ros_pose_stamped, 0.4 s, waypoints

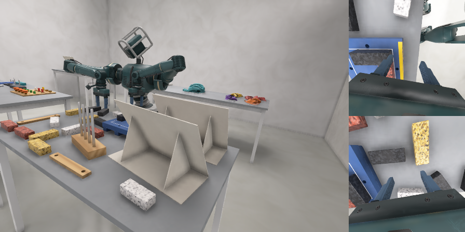R 363 -106 115, 2 1 -100, -24 -97 -1, 70. L 268 111 130, 1 1 -100, -89 46 -1, 70. Base. Camera 1346 664 432, -93 -23 -29, -27 96 8
right_pose: {position: {x: 0.3628, y: -0.1062, z: 0.1146}, orientation: {x: -0.993, y: 0.122, z: -0.008, w: 0.004}}
right_gripper: {position: 0.0699}
left_pose: {position: {x: 0.2681, y: 0.1107, z: 0.1304}, orientation: {x: -0.519, y: 0.855, z: -0.001, w: 0.006}}
left_gripper: {position: 0.0699}
base: {forward: 0.0000, left: 0.0000, turn_left: 0.000}

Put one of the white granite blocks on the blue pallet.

right_pose: {position: {x: 0.3440, y: -0.2720, z: 0.0898}, orientation: {x: -0.993, y: 0.117, z: -0.008, w: 0.003}}
left_pose: {position: {x: 0.2486, y: 0.0060, z: 0.0976}, orientation: {x: -0.518, y: 0.855, z: -0.005, w: 0.004}}
left_gripper: {position: 0.0704}
base: {forward: -0.0001, left: 0.0003, turn_left: 0.000}
